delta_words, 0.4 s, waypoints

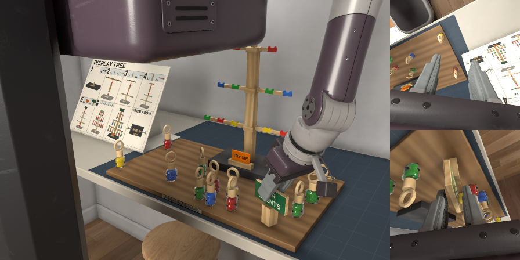R 151 341 613, -25 87 43, -86 0 -51, 26. L -273 91 942, 0 100 0, -30 0 95, 46. Base. Camera 432, 0 32 95, 100 1 0

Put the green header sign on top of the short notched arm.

R up 2 close 26 L up 1 near 1 B500501500
